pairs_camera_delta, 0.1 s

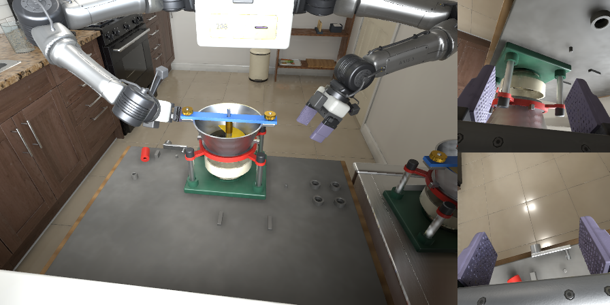R -187 -119 804, 19 -7 98, 97 19 -17, 94. L 226 -68 755, -49 75 45, 20 59 -78, 80. Base. Camera 549, 0 -79 -61

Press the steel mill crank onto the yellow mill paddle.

R: position x=+6 y=+42 z=+28 rotation rx=+4.4 ry=-1.1 rz=-2.7 | L: position x=+0 y=+0 z=-1 | base forward=+0 left=+0 turn_left=+0.0
